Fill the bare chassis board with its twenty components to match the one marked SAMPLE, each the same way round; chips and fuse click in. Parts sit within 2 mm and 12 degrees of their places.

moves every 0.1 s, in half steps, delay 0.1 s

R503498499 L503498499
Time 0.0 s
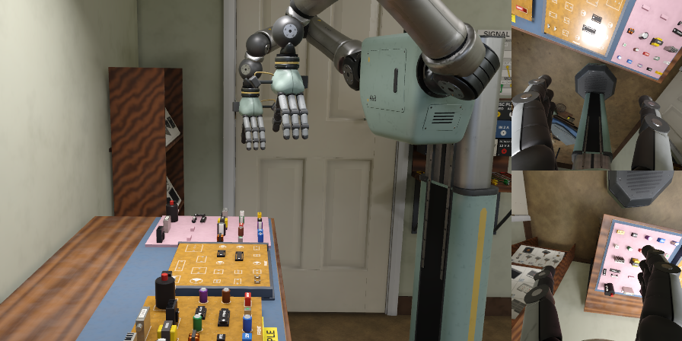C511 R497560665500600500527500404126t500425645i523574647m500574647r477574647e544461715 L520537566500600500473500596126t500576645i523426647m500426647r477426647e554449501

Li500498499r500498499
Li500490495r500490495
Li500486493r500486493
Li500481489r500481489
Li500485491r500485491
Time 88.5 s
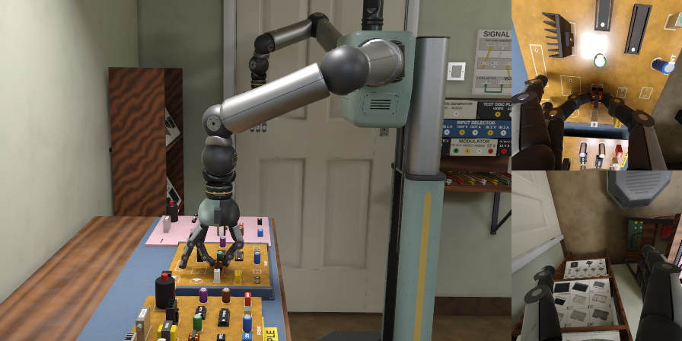C511 R504555747500600500500500400126t500425645i523574647m500574647r477574647e563456783 L480607524499600501600501500013t500516644i523422645m500485646r477422645e546501512

L502504501
L502504501
L502504501
L502502501
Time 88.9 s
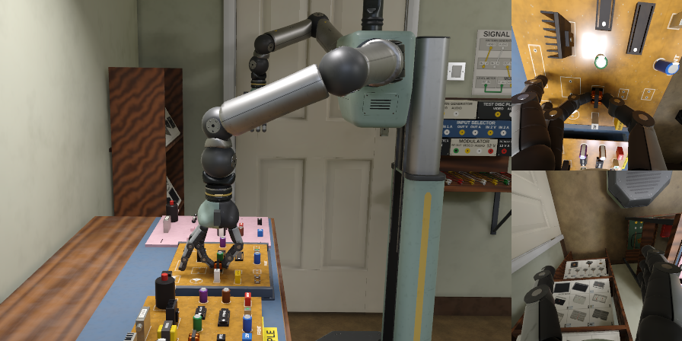C511 R504555747500600500500500400126t500425645i523574647m500574647r477574647e563456783 L480608524499600501600501500013t500516644i523422645m500485646r477422645e545502512

hold
hold
L502500501t500493498i500501500m500511496
Lt500498499i500501500m500504499
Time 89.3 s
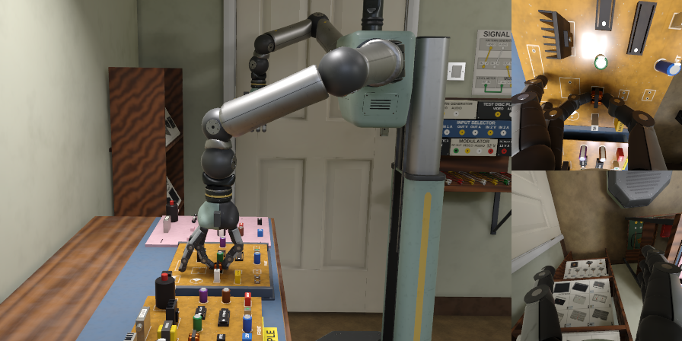C511 R504555747500600500500500400126t500425645i523574647m500574647r477574647e563456783 L480609524499600501600501500013t500516644i523422645m500485646r477422645e545502512

Lt500501500i500499500m500499500
Li500499500
Lt500501500m500499500
L502496501m500499500
L502490501t500503500m500497500
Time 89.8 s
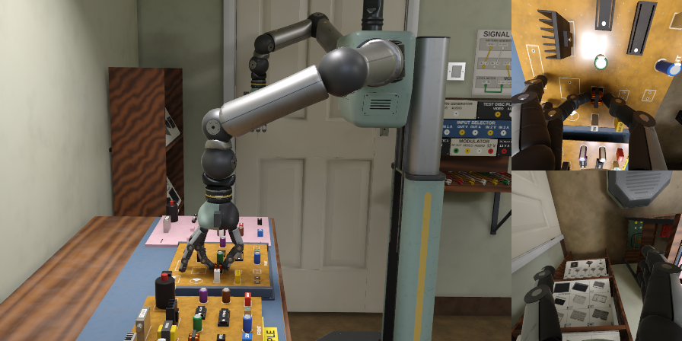C511 R504555747500600500500500400126t500425645i523574647m500574647r477574647e563456783 L480609524499600501600501500017t500518645i523421645m500483646r477422645e545502512

L502482501t500507500i500492496m500494500r500492496
L503464510500510500500t500510500i500486492m500490500r500486492
L504448525500522500500t500509500i500486492r500486492
L502446548500542500500i500487491r500487491
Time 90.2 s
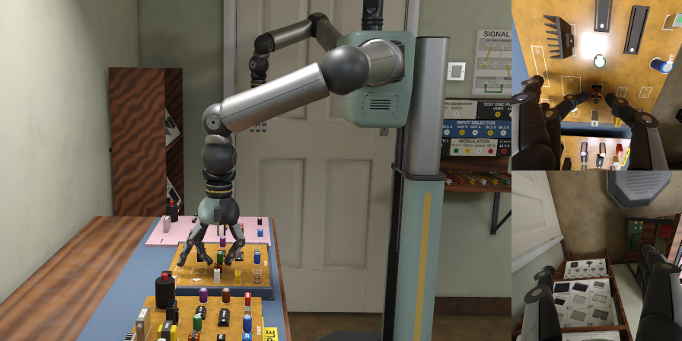C511 R504555747500600500500500400126t500425645i523574647m500574647r477574647e563456783 L480603525498600501600502495031t500525645i523412640m500476646r477412640e547499511

L501452566500562500500i500489492m500497500r500488491
L500468581500576500500i500492494e471484510
L500488585499582497500i500495496e462486522
L500496587499584497500r500498498
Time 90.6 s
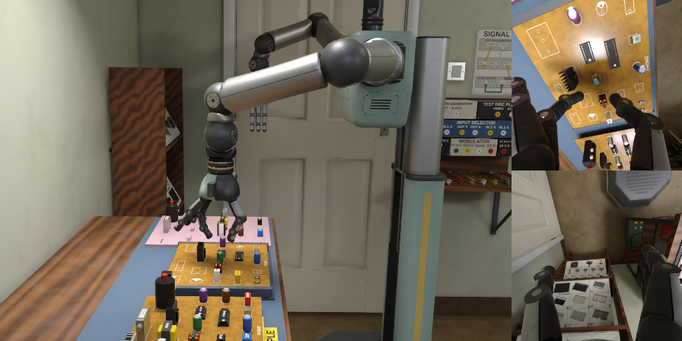C511 R504555747500600500500500400126t500425645i523574647m500574647r477574647e563456783 L480595541499600501586502448039t500529645i523399630m500472646r477399631e543496513

L500498587500584500500
L500498587500584500500r500499499
L500498585500582500500
L499498585500584500500e449488539
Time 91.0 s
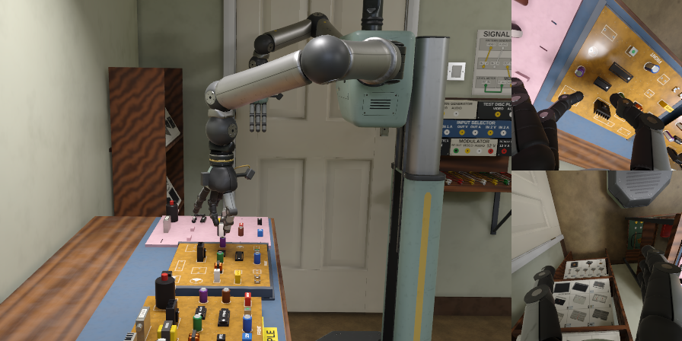C511 R504555747500600500501500400126t500425645i523574647m500574647r477574647e563456783 L480594560500600500537500407039t500529645i523398630m500472646r477398629e533496519

L499498585500584500500
L497498588500584500500
L497500588501584498500
L496498586502582501500
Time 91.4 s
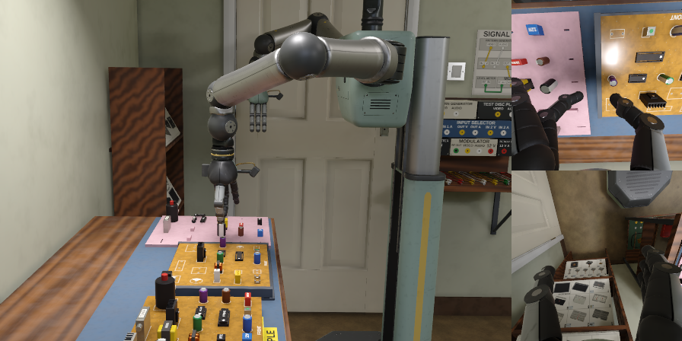C511 R504555747500600500500500400126t500425645i523574647m500574647r477574647e563456783 L479595579500600500473500404039t500529645i523398630m500472646r477397629e522494529

L496498586502582501500e451492559
Re496498499 L497498588500584500500e448488566
L496498590500584500500e450492573
Re494494498 L496504590502584501500e454494573
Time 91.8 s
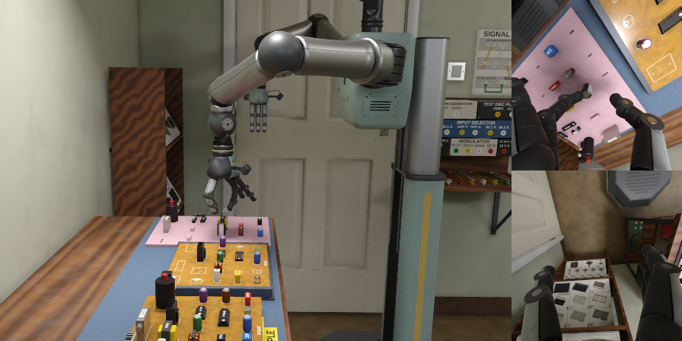C511 R504555747500600500501500400126t500425645i523574647m500574647r477574647e563457783 L478594599500600500421500439039t500529645i523398630m500472646r477397629e511492543

L497516582502580501500e460502575
L497532571502568501500
L500552551500550500500
L500556530501528503500
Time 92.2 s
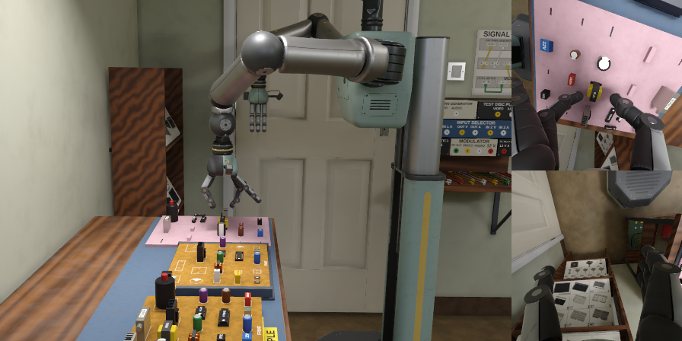C511 R504556747500600500500500400126t500425645i523574647m500574647r477574647e563457783 L477600616500600500401500490039t500529645i523398630m500472646r477397629e503494558

L501556513501512503500
L501538503502504501500
L501518498
L503506499
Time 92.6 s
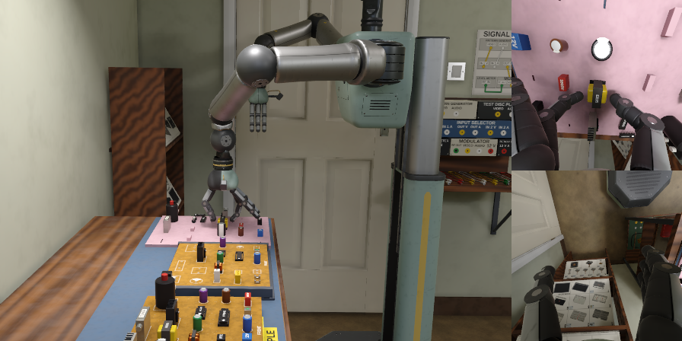C511 R504555747500600500501500400126t500425645i523574647m500574647r477574647e563456783 L477610619500600501400500500039t500529645i523398630m500472646r477397629e502500561

hold
L501498498
hold
hold
hold
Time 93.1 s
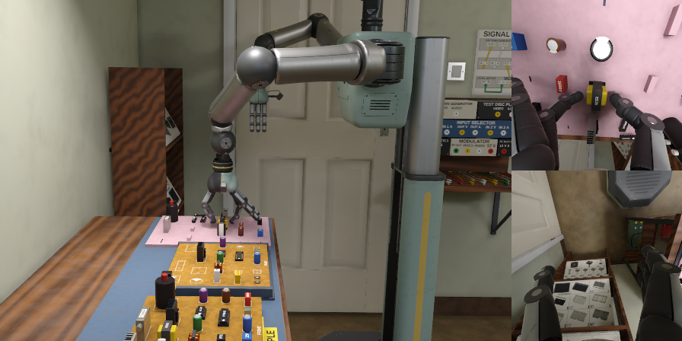C511 R504555747500600500500500400126t500425645i523574647m500574647r477574647e563457783 L477611619500600501400500499039t500529645i523398630m500472646r477397629e502500561

hold
L501498496
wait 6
Lt500497500m500503500
Lt500495500m500504500
Lm500504500
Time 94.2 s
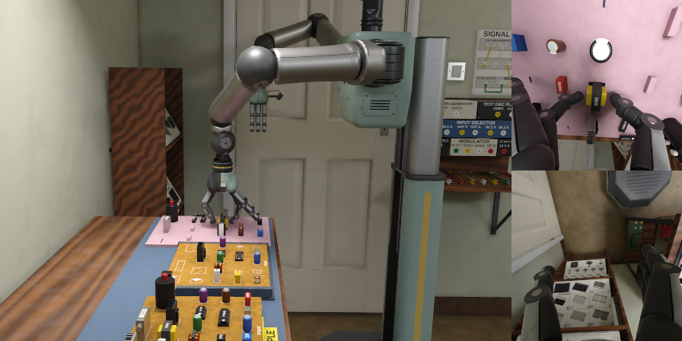C511 R504555747500600500500500400126t500425645i523574647m500574647r477574647e563457783 L477611619500600501400500499037t500528645i523398630m500473646r477397629e502500560

Lt500496500m500504500
Lt500496500m500504500
Lt500496500m500504500
Lt500499500m500502500
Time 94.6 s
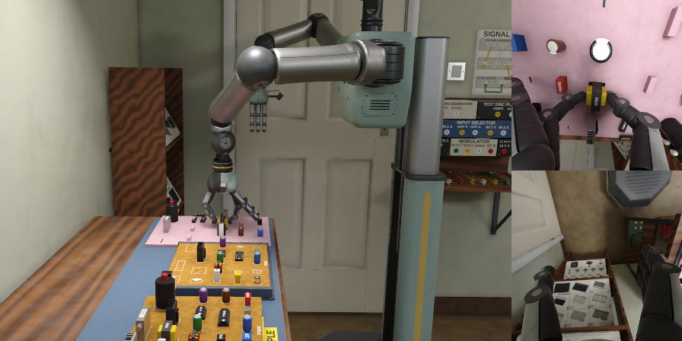C511 R504555747500600500500500400126t500425645i523574647m500574647r477574647e563457783 L477611619500600501400500499028t500523645i523398630m500478647r477397629e502500560

Lt500495498i500502501m500510497r500503503
Lt500489496i500505504m500518493r500506505
Lt500486495i500506505m500521492r500506505
L503496499i500506505r500506505
L503490499t500486495i500506505m500521492r500506505
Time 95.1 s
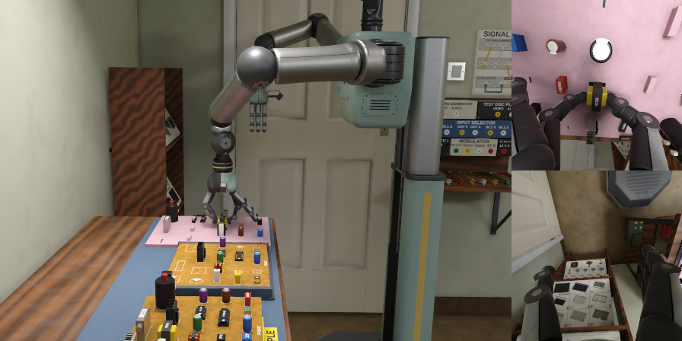C511 R504556747500600500500500400126t500425645i523574647m500574647r477574647e563457783 L477611619500600501400500499024t500522644i523403634m500480646r477403634e502500560

L501474492i500507505r500506505
L500454483i500507505r500506504
L499440461
L497434428i500504503r500503502
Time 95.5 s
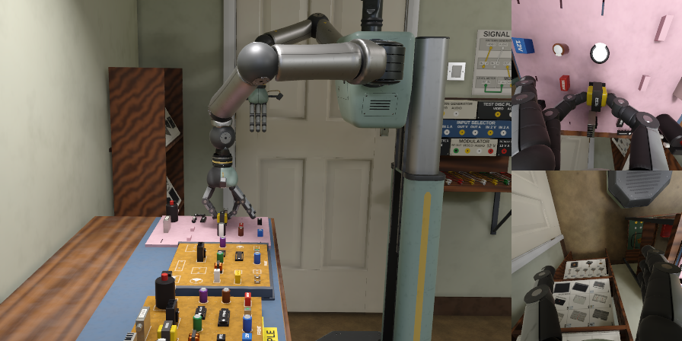C511 R504556747500600500500500400126t500425645i523574647m500574647r477574647e563457783 L476604616499600501400499499024t500522644i523411640m500480646r477410639e504494555

L494438400i500502501r500504502e540452425
L491448379
L492466371i500499499r500503502
L492486371r500504502
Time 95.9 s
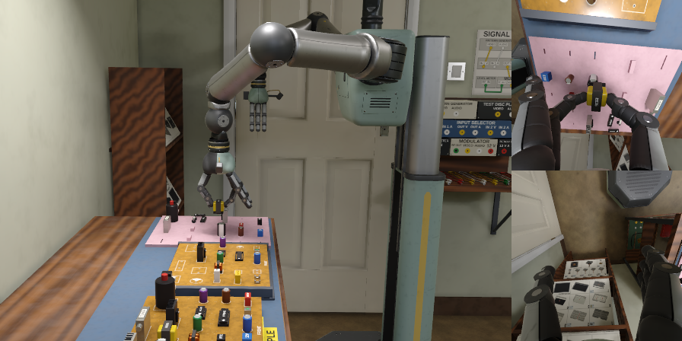C511 R504555747500600500501500400126t500425645i523574647m500574647r477574647e563456783 L475592594499600501400499499024t500522644i523416643m500480646r477415642e515486537

L490492371
L492498371499500497500
L492498371r500502501e545496459
L492500371e540494468
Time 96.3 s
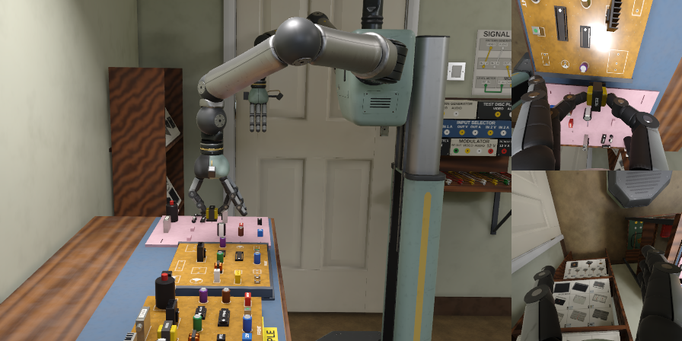C511 R504555747500600500500500400126t500425645i523574647m500574647r477574647e563456783 L472590565501600501400501500024t500522644i523416643m500480646r477418644e527486525

L491500373r500502501
L490500371
L494512385e519524484
L495530404
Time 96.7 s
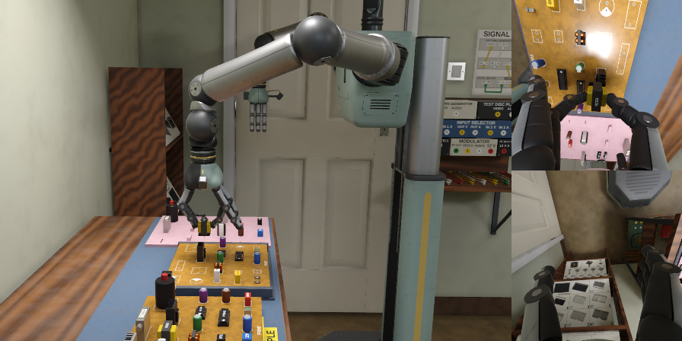C511 R504555747500600500501500400126t500425645i523574647m500574647r477574647e563456783 L470591537500600501400500500024t500522644i523416643m500480646r477420644e535488519

L497546433
L498554465
L500546487
L503526499
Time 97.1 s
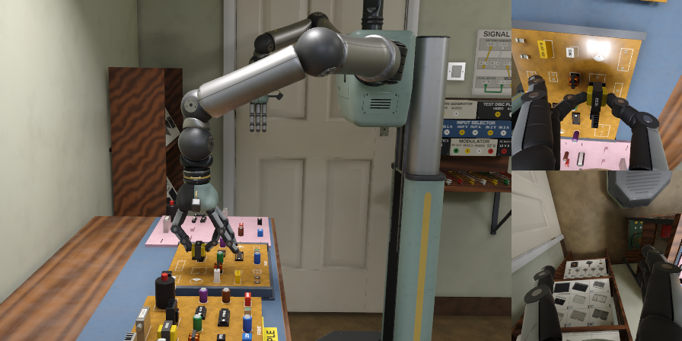C511 R504555747500600500500500400126t500425645i523574647m500574647r477574647e563456783 L469602525501600501400501500024t500522644i523416643m500480646r477420645e533494519

L501510503
hold
L502498501
hold
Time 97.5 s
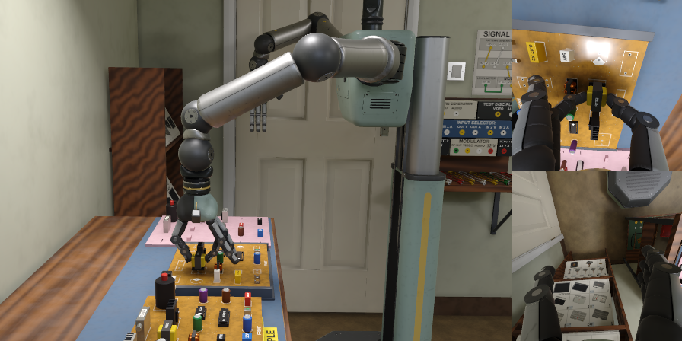C511 R504555747500600500501500400126t500425645i523574647m500574647r477574647e563456783 L469604524500600501400500500024t500522644i523416643m500480646r477420645e533495520

hold
hold
hold
L501496503
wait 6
L504498501
L505500504
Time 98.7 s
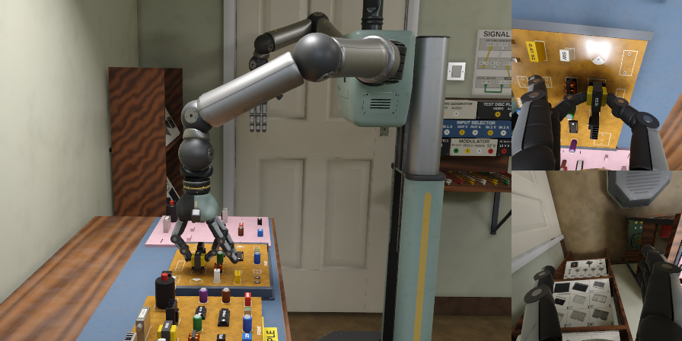C511 R504555747500600500500500400126t500425645i523574647m500574647r477574647e563456783 L468604525500600501400500500024t500522644i523416643m500480646r477420645e533494520

L504500501
L502502501
L502504501
L502504501
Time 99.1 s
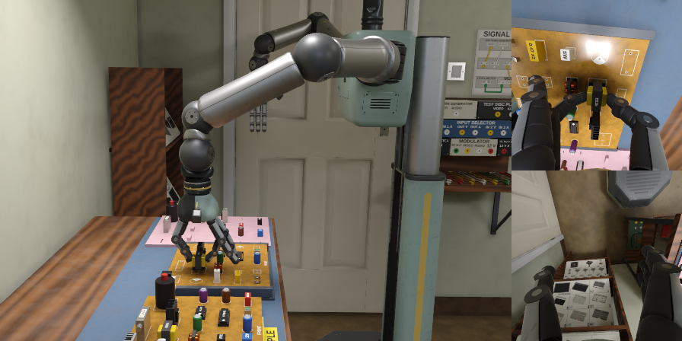C511 R504555747500600500500500400126t500425645i523574647m500574647r477574647e563456783 L469605525500600501400500500024t500522644i523416643m500480646r477420645e533495520

L502502501
L502502501
hold
hold
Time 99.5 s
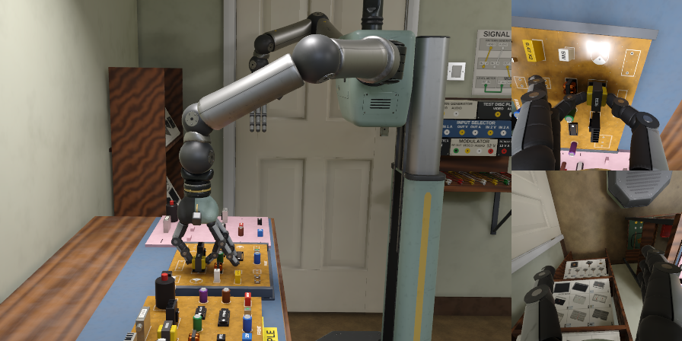C511 R504555747500600500500500400126t500425645i523574647m500574647r477574647e563456783 L469606525500600501400500499024t500522644i523416643m500480646r477420645e533495520

hold
L502500501t500493498i500498499m500511497
Lt500499500i500499500m500501500
Lt500501500m500499500
Lt500501500
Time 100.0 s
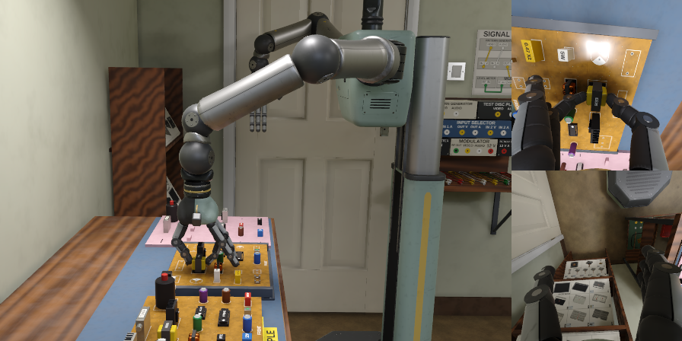C511 R504555747500600500500500400126t500425645i523574647m500574647r477574647e563456783 L469606525500600501400500500028t500523645i523416643m500478646r477420645e533495520

Lt500501500i500501500
Lt500501500i500499500m500499500r500499499
L502496501t500504500i500496498m500497500r500496498
Lt500505500m500496500
L503494499t500503500i500496497m500497500r500494497
L503488499t500502500i500493495r500488493
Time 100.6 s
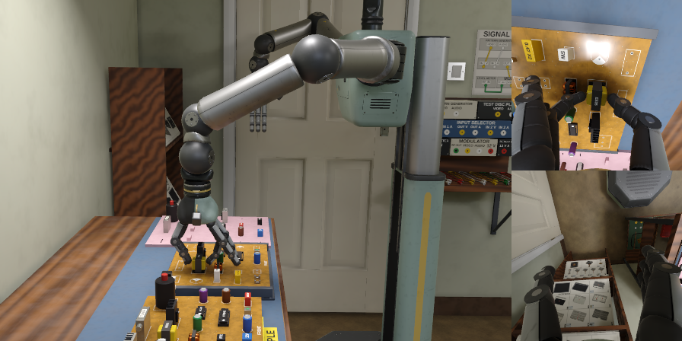C511 R504555747500600500500500400126t500425645i523574647m500574647r477574647e563456783 L469606525500600501400500500035t500527645i523412641m500475646r477417643e533495520

L501476503i500491493r500487492
L499464508r500490493
L495462524i500489491r500495496
L489466547i500489491r500496497
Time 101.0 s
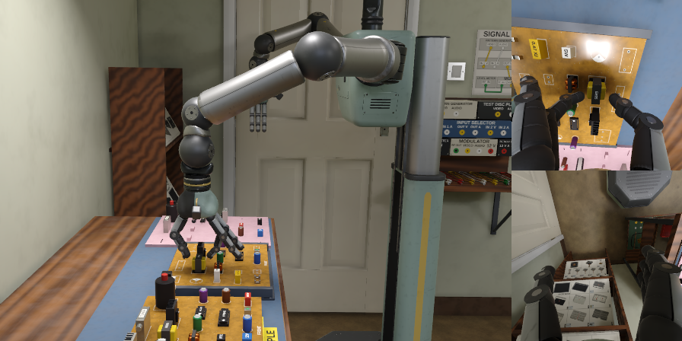C511 R504555747500600500500500400126t500425645i523574647m500574647r477574647e563456783 L468600526500600501400500499037t500528645i523408638m500474646r477404635e534493519

L478480577r500496497
L470490604r500496496
L467496618r500496496e441494551
L466498622i500496496
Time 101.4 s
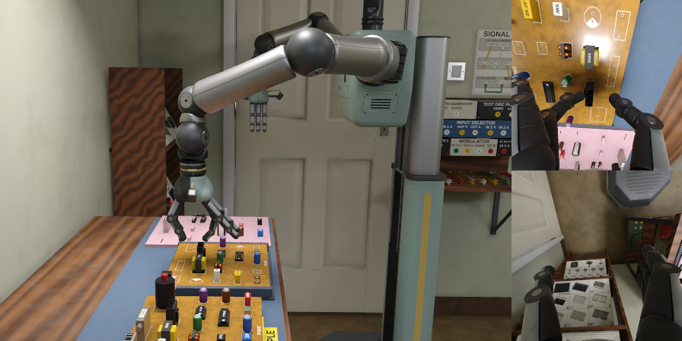C511 R504555747500600500500500400126t500425645i523574647m500574647r477574647e563456783 L463597545500600501400500499037t500528645i523401632m500474646r477401633e525491527

L466498622r500498498
L466498622
L462498625
L465498624r500497498
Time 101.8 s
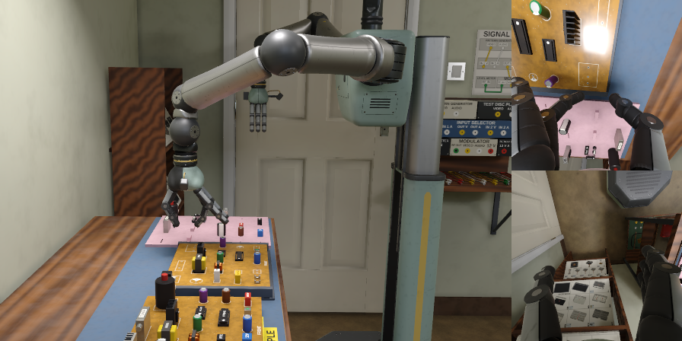C511 R504555747500600500500500400126t500425645i523574647m500574647r477574647e563456783 L455597572501600501400501499037t500528645i523401632m500474646r477403634e511493542

L466498620r500497498
L466498622501500503500r500496497
L465498624r500496496e457508606
L466498622e461508618
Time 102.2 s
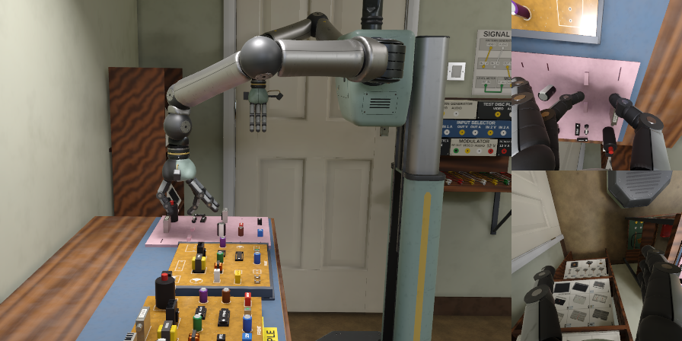C511 R504555747500600500500500400126t500425645i523574647m500574647r477574647e563456783 L447597600500600501400500499037t500528645i523401632m500474646r477400632e501495563

L464496621
L466498620
L472500605
L478498582499500502500
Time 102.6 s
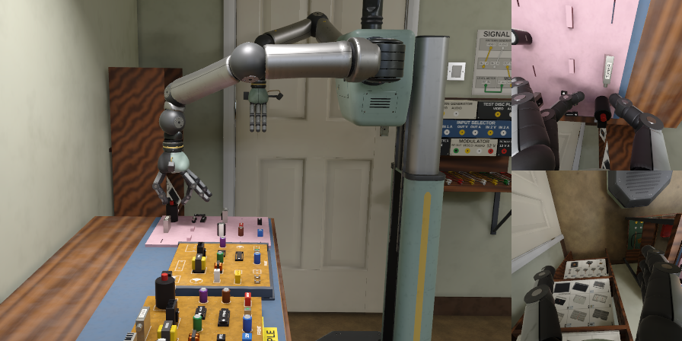C511 R504556747500600500500500400126t500425645i523574647m500574647r477574647e563456783 L439597627500600501400500500037t500528645i523401632m500474646r477398629e497498591

L486496550
L493496525
hold
hold
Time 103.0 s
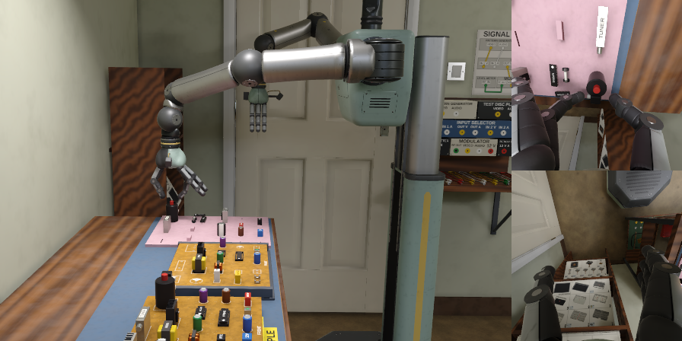C511 R504555747500600500501500400126t500425645i523574647m500574647r477574647e563456783 L436596637500600501400500499037t500528645i523401632m500474646r477397629e498500602

hold
L504498500
hold
hold
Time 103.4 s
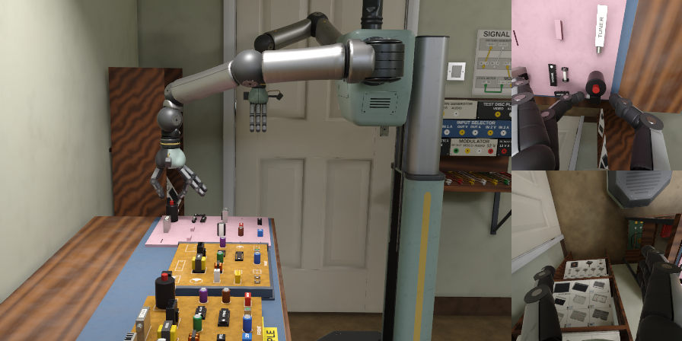C511 R504556747500600500501500400126t500425645i523574647m500574647r477574647e563456783 L436597637500600501400500500037t500528645i523401632m500474646r477397629e498500602

L506498496
L507500494
hold
hold
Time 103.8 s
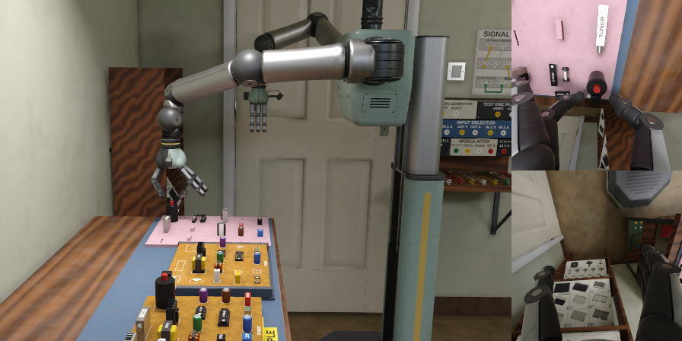C511 R504555747500600500500500400126t500425645i523574647m500574647r477574647e563456783 L436597637500600501400500500037t500528645i523401632m500474646r477397629e498500601

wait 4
Lt500504500m500496500
Lt500506500m500494500
Lt500505500
hold
